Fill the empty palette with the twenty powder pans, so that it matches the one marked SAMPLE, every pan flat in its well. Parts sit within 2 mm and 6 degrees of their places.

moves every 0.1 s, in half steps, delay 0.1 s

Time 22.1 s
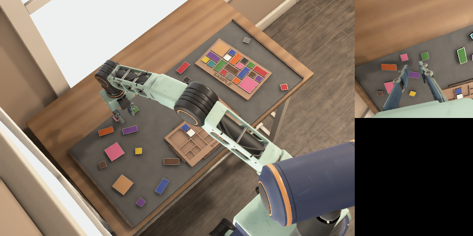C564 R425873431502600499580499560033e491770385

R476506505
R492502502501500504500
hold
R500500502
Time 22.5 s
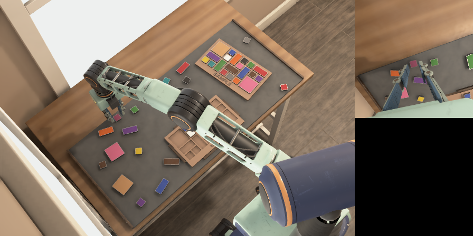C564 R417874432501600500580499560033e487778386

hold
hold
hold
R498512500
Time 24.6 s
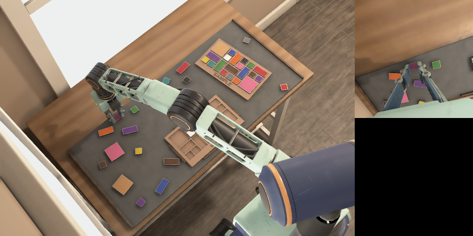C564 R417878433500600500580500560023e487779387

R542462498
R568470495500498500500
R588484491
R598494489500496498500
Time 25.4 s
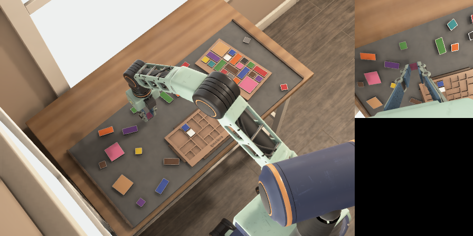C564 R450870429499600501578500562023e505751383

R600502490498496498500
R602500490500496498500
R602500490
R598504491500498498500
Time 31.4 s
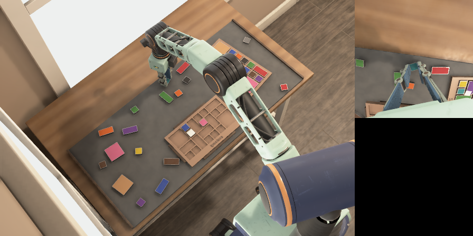C564 R463879470500600500542500591024e512770408

hold
R500500500500500500494
hold
hold
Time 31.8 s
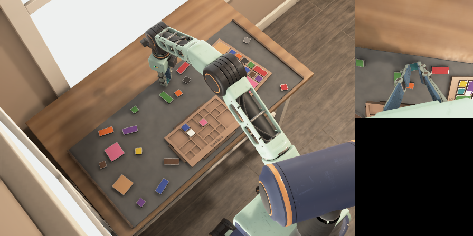C564 R463879470500600500542500591023e511770408

R500490500
R501478496500502500500
R510466478500504500500
R518462456500508500500
R527470429500512500500
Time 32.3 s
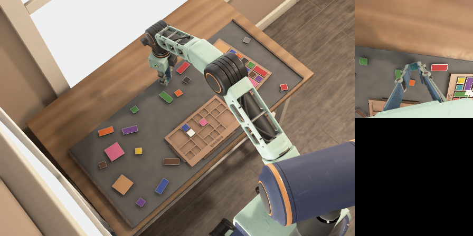C564 R463875468500600500544500590023e513766406

R535484409500514498500
R539494398500516498500
R540498396498516498500
R540500396498516498500
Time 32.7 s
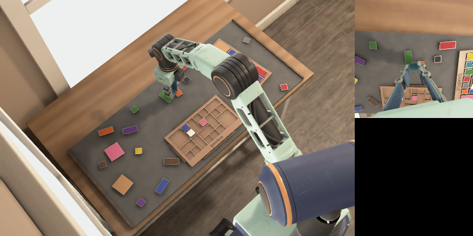C564 R470870450500600501553499585023e517749394

R540500396498516498500
R540500394498516498500
R540502396498516498500
R540504396498516498500
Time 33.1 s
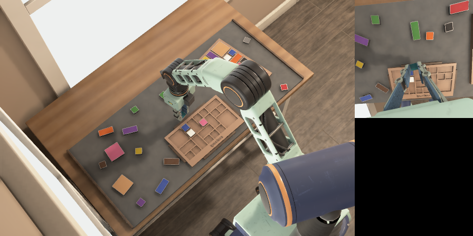C564 R479870427500600501563500578023e523738381

R539506398498516498500
R535512409500514498500
R530518427500512500500
R518516456498510500500
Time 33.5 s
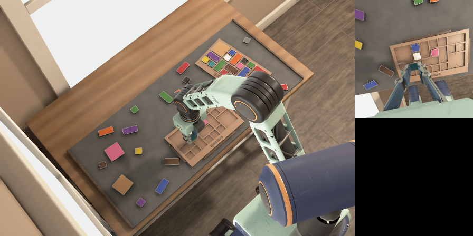C564 R487872405500600501572499570023e527731370

R508512480
R503506493
hold
hold
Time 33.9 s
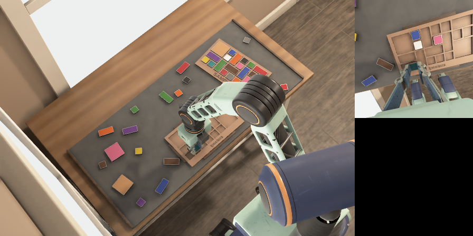C564 R490874399500600500575500566023e528731368

hold
R498508500
R500516498
R500516498
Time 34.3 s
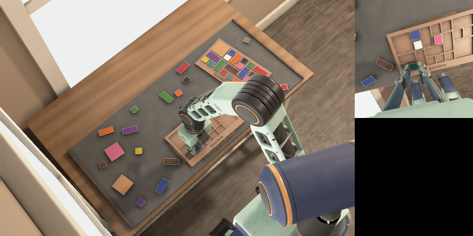C564 R490876399500600500575500566023e527731368

R500508500
R500504500
hold
hold
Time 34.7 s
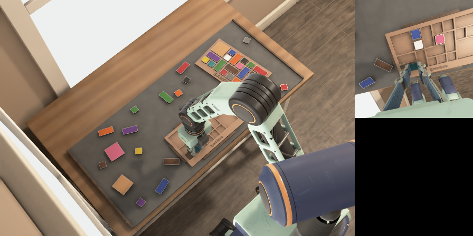C564 R490877399500600500575500566023e526732369

hold
R500500500500500500510
R500500500500500500509
hold
hold
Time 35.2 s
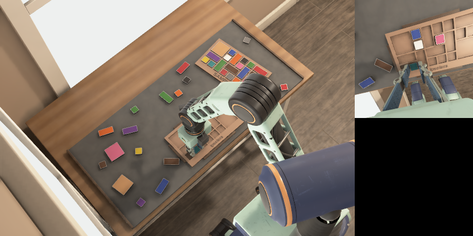C564 R490877399500600500575500566033e526732369

hold
hold
R500492500
R498484498
R485478487
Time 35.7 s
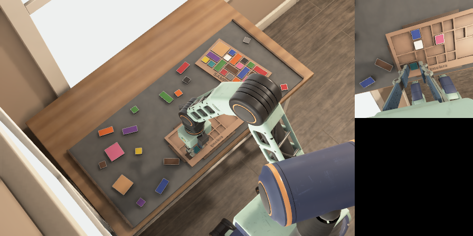C564 R490876399500600500575500566033e526732369

R470476471500496500500
R452482453500494500500
R439490441500494500500
R434496434500492500500
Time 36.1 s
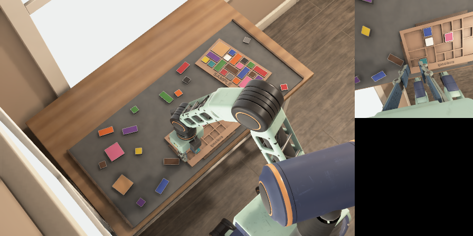C564 R482872391500600500573500569033e527730364

R431498432500492500500e465510470
R431500432500492500500
R429500433500492500500
R431500432498492500500
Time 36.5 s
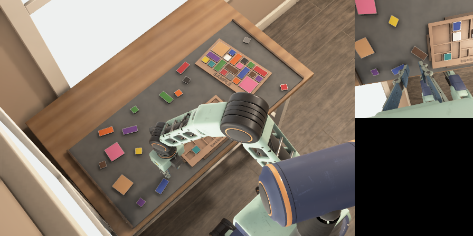C564 R467872376501600501568499573033e519732358

R431500432498492500500
R431502432498492502500
R434504434500492502500
R441508440500494502500
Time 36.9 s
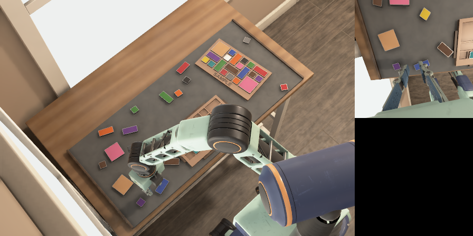C564 R451872362501600500564499577033e511736353

R450510453498494502500
R470508471498496500500
R487506486
R495504495
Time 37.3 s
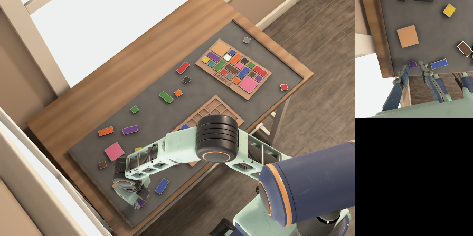C564 R442874353501600500561499579033e504741349

hold
hold
hold
R500512500
R502522500
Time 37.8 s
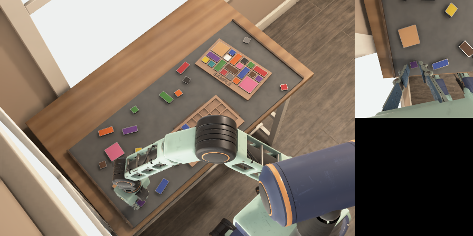C564 R442874353501600500561500579033e504741349

R502524500
R500516500
hold
hold
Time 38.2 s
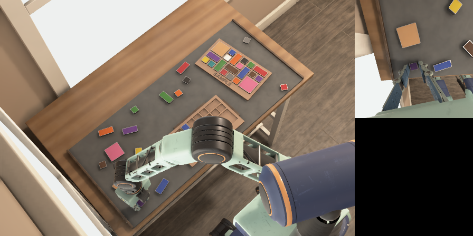C564 R442878353501600500561500579033e501743349

hold
R500500500500500500487
hold
hold
hold
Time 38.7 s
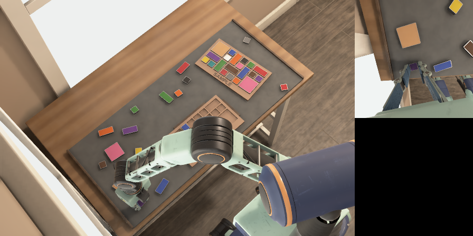C564 R442879353500600500561500579024e501743349

hold
R500500500500500500494
hold
hold
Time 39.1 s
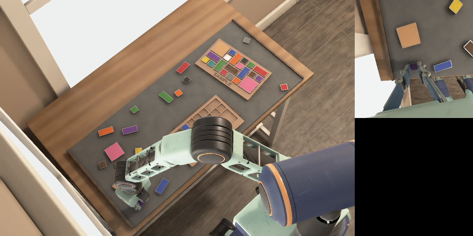C564 R442879353500600500561500579023e501743349

R502490500
R505478503
R514468518
R528466537500502500500
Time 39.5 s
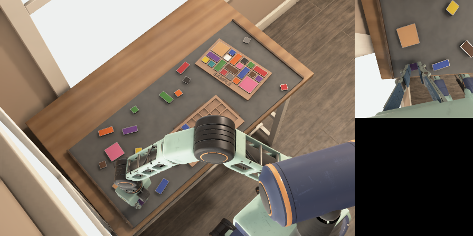C564 R443875353500600500561500579023e503742349

R547474560500504500500
R562486575500506500500
R568494584
R571498588500504498500
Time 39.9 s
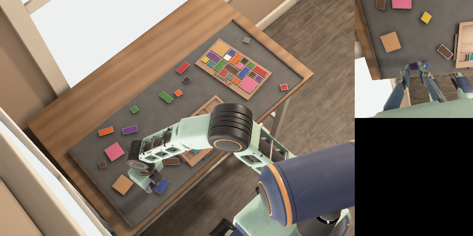C564 R454871367499600500564501577023e512736354

R571500588502506498500
R571500588502506498500
R568500584502506500500
R568500586500506500500
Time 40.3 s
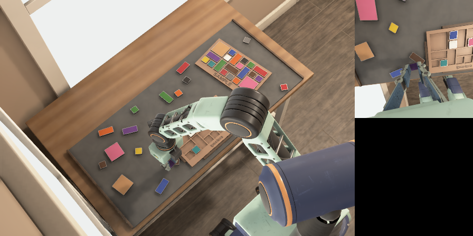C564 R470870386500600500567500575023e520733361

R570502586500504498500
R570500586502504498500
R568500586502506500500
R568500586502506500500
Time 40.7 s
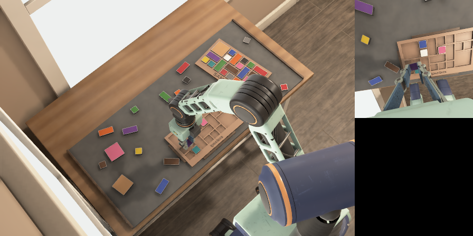C564 R485870405500600500569500572023e526732368

R571500588500506500500
R571500588500506500500
R570502586502504498500
R568506584502504498500
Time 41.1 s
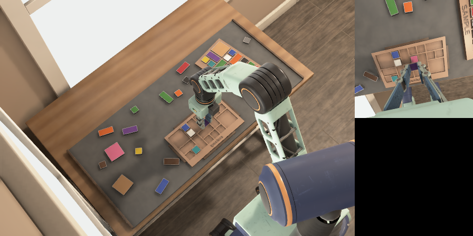C564 R501871424500600499572501569023e532732376

R560512576502506500500
R549516562
R530516539502502500500
R514512518
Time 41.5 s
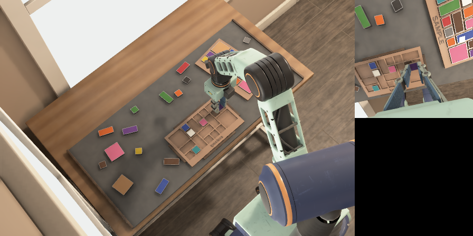C564 R513873438500600500574500567023e535735385

hold
R500502502
R500500500
hold
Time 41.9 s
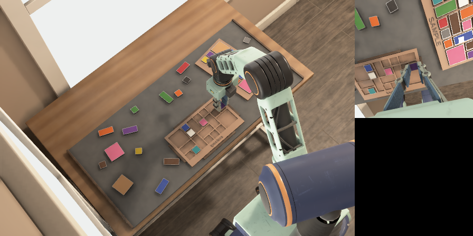C564 R514875440500600500575500567023e535736387

R500502498
R500508500
R500514500
R500514500500502500500
R500510500
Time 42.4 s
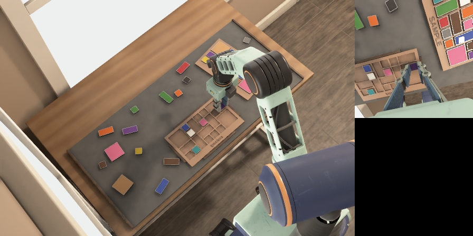C564 R514876440500600500575500567023e535737388

R500504500500500500500
hold
hold
R500500500500500500510
R500500500500500500509
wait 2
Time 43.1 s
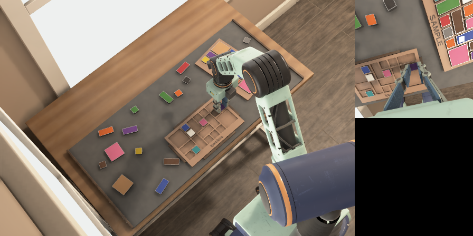C564 R514877440500600500575500566023e534738389

hold
hold
hold
hold
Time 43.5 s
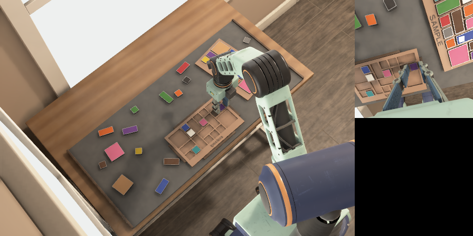C564 R514877440500600500575500566033e534738389

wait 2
R500492500
R495486497500498500500
R480478490500492500500
R461476477500484500500
R438482464500478500500
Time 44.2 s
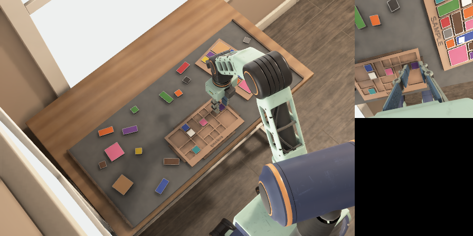C564 R512875439500600500573500568033e534736387

R418490455500472500500
R409496451500470500500
R406500447500468500500
R406500447500468500500
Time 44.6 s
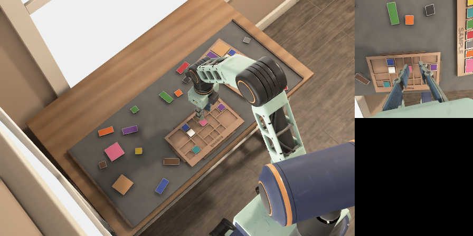C564 R495872430500600500558500581033e530736382

R404500448500468500500
R406500447498468500500
R406500447498470500500
R406500449500470502500
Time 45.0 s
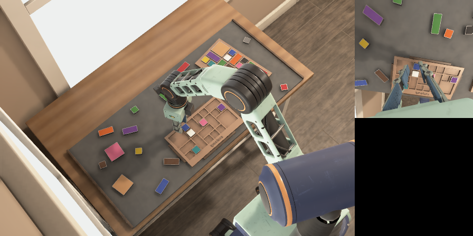C564 R474872418501600500537500593033e521738379

R406500449500468502500
R408502447500468500500
R408504449500470502500
R417506453498472502500
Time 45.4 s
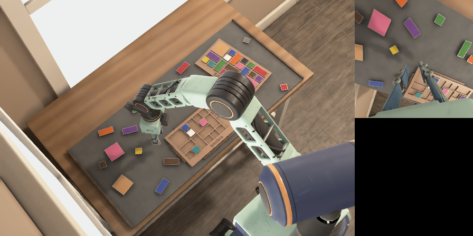C564 R454872407501600500514500599033e512743377

R434508464498474502500
R459510478500482502500
R480508490500490502500
R493502497
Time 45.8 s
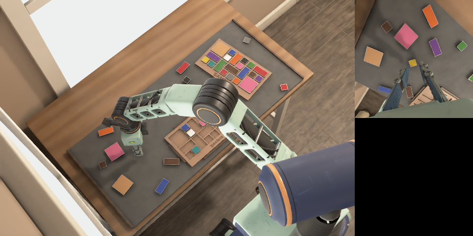C564 R439874399501600500495500600033e504748376

R498500500500500500500
hold
hold
R502512500
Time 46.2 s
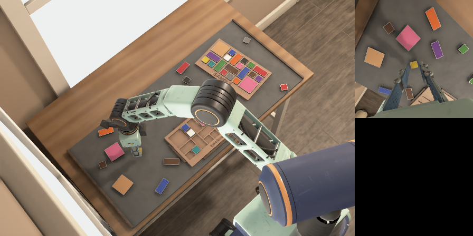C564 R438874399500600500494500600033e503749376

R502524500
R500524500
R500516500
hold
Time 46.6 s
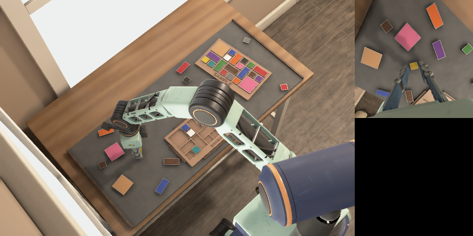C564 R439878399501600500494500600033e502751377

R500502500
hold
hold
R500500500500500500487
hold
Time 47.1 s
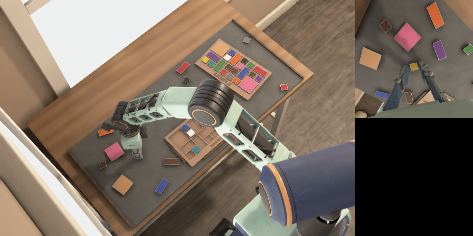C564 R439879399500600500494500600033e501751377

hold
hold
hold
R500500500500500500494
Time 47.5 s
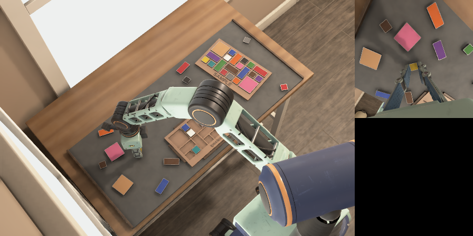C564 R439879399500600500494500600024e501751377

hold
hold
R500490500
R504478499500498500500
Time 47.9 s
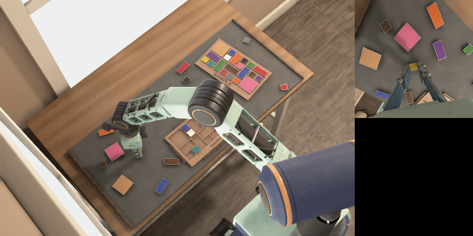C564 R439879399500600500494500600023e501751377

R522466498500490500500
R542464496500482500500
R568472493500472500500
R586486491500466498500
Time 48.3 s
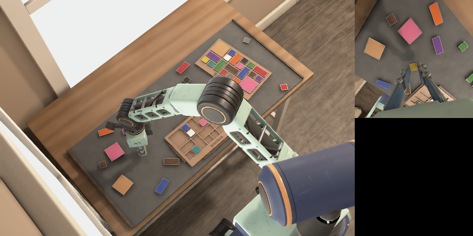C564 R445872398500600501484499599023e507746376

R596494491498464498500
R598500491498462498500
R598504491500462498500
R596508489500462498500
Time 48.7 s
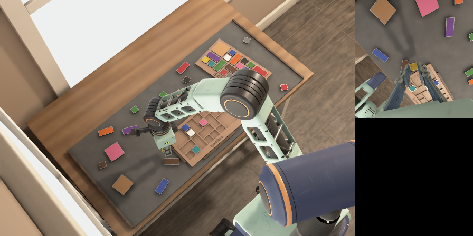C564 R466871396499600500457500590023e521736375

R584512491500466498500
R570516492500470498500
R542516496500480498500
R520512498500488500500
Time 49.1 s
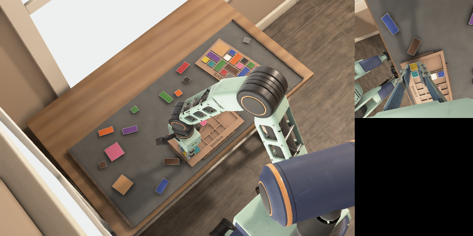C564 R483873394500600500436500577023e530732374

R506506499
hold
R500500500
hold
hold
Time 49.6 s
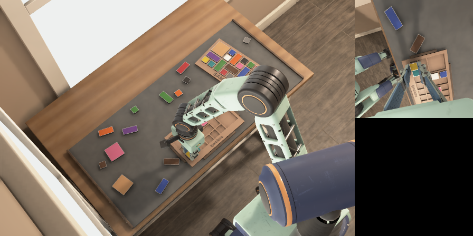C564 R484875394500600500434500575023e531732374

hold
R500508500
R500514500
R500514500
R500510500
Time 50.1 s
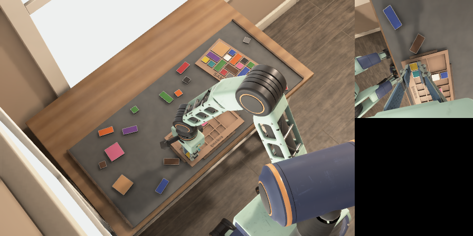C564 R484877394500600500434500575023e530733375

hold
hold
hold
R500500500500500500510
R500500500500500500509
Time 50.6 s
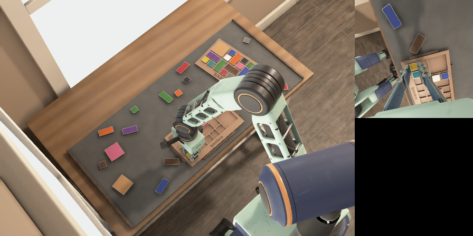C564 R484877394500600500434500575023e529733376

hold
R500500500
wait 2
R500494500
R496486499500498500530
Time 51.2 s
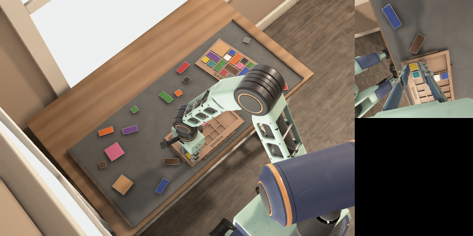C564 R484877394500600500434500575033e529733376

R480478490
R457476480500496500500
R431482469500494500500
R411490461500492500500
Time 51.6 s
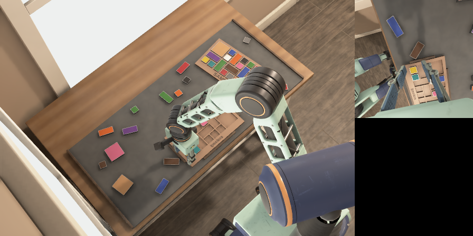C564 R478873391500600500432500573058e529732374

R401496455500490500500
R399500455500490500500
R399500455500490500500
R399500455500492500500
